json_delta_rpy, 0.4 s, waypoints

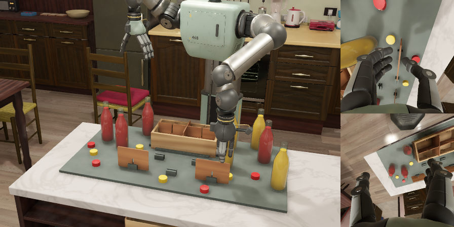R 446 -190 400, 0 0 -100, 0 100 0, 126, tips 0 -75 145, 23 74 147, 0 74 147, -23 74 147. L 626 338 130, -8 -2 -100, 96 27 -9, 22, tips 0 20 145, 23 -19 147, 0 -19 147, -23 -19 147. Base. Camera 1745 788 824, -78 -48 -41, -53 85 1

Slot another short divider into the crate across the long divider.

{"right": {"position": {"x": -0.1, "y": 0.1, "z": 0.1}, "rotation": {"roll": 0.0, "pitch": -0.1, "yaw": 0.0}}, "left": {"position": {"x": 3.0, "y": -0.6, "z": -17.1}, "rotation": {"roll": -0.3, "pitch": -0.4, "yaw": 0.0}, "grip": 0.09, "thumb": {"thumb_x": 0.0, "thumb_y": -5.0, "thumb_z": 0.0}, "index": {"index_x": 0.0, "index_y": 5.0, "index_z": 0.0}, "middle": {"middle_x": 0.0, "middle_y": 5.0, "middle_z": 0.0}, "ring": {"ring_x": 0.0, "ring_y": 5.0, "ring_z": 0.0}}, "base": {"forward": -0.1, "left": -0.1, "turn_left": 0.0}}
